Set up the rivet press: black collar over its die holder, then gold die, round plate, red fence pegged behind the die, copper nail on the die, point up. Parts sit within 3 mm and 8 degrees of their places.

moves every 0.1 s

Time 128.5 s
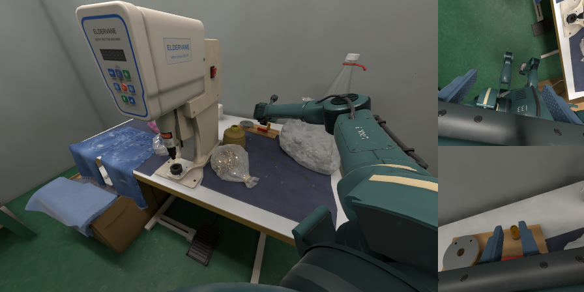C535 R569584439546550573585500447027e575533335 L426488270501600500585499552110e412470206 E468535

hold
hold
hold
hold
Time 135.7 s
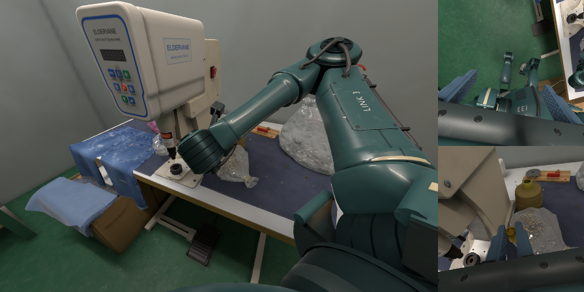C535 R493562348508548587600500491015e548506334 L426488270501600500585499552110e412470206 E468535

R455522476e428485487
R456527483499501501500e436505491
R457528492499503501500
R458528499500504500500
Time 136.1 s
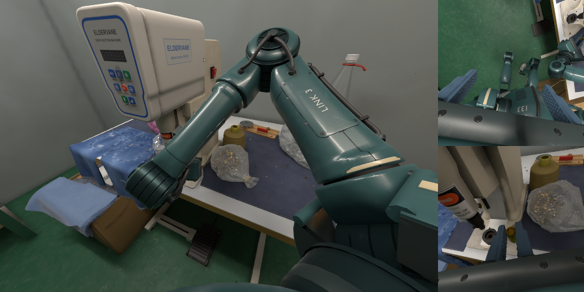C535 R476571340509548587599500490015e519506330 L426488270501600500585499552110e412470206 E468535

R461526505500506500500
R465524510500507500500
R473519511500506500500
R481514509500504500500
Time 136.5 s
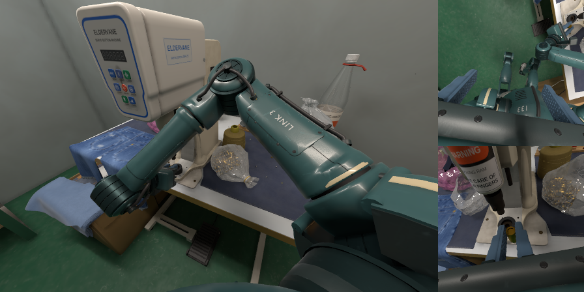C535 R459583344519548586598500479015e504517327 L426488270501600500585499552110e412470206 E468535

R489507505
hold
R500499501
hold
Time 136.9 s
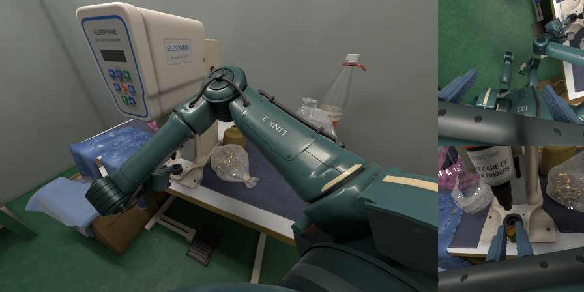C535 R456585345520548585597500478015e502519326 L426488270501600500585499552110e412470206 E468535

hold
hold
hold
hold
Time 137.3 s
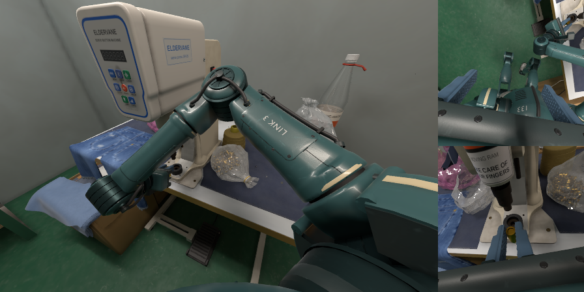C535 R456585345520548585598500478015e502519326 L426488270501600500585499552110e412470206 E468535

hold
hold
hold
hold
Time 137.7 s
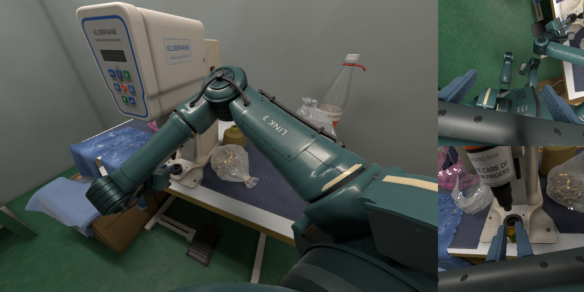C535 R456585345520548585598500478015e502519326 L426488270501600500585499552110e412470206 E468535

hold
hold
hold
hold
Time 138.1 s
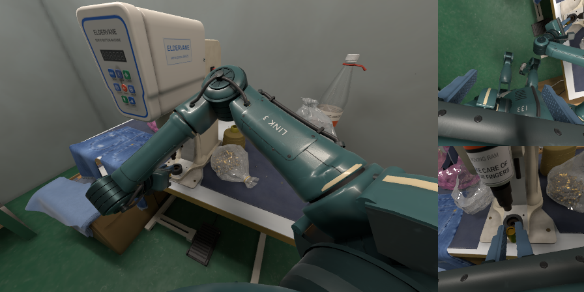C535 R456585345520548585598500478015e502519326 L426488270501600500585499552110e412470206 E468535

hold
hold
hold
hold
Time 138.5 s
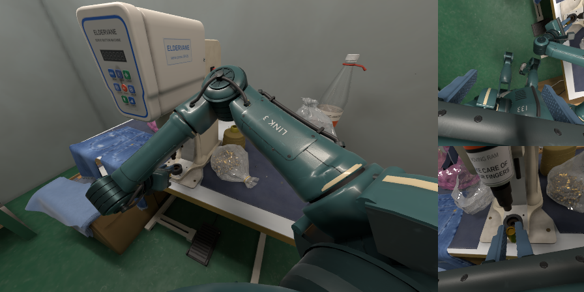C535 R456585345520548585598500478015e502519326 L426488270501600500585499552110e412470206 E468535

hold
hold
R502500508
R504500516500500501500
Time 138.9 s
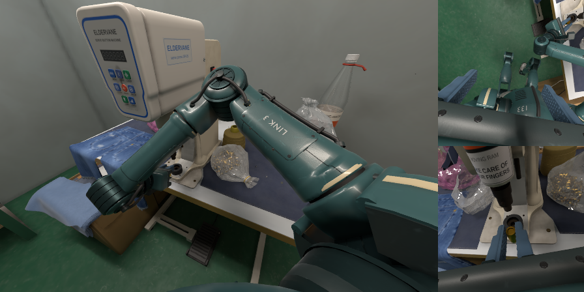C535 R456585346520548585598500478015e502519327 L426488270501600500585499552110e412470206 E468535

R505500521
R505501522
R504504518
R503506512
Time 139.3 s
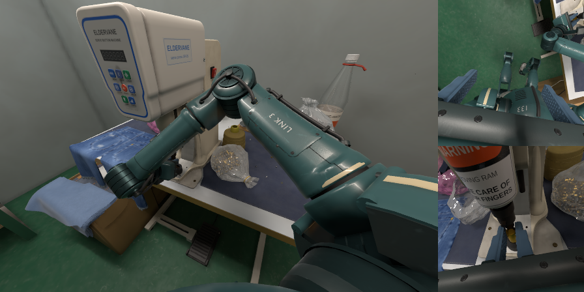C535 R458585355519549585597501478015e507519330 L426488270501600500585499552110e412470206 E468535

R502505506
hold
hold
hold
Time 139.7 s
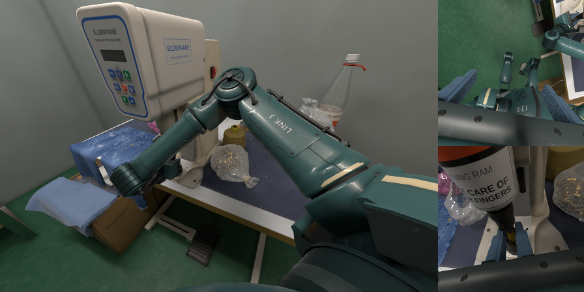C535 R459587356519549585598501478015e507519330 L426488270501600500585499552110e412470206 E468535

hold
hold
hold
hold
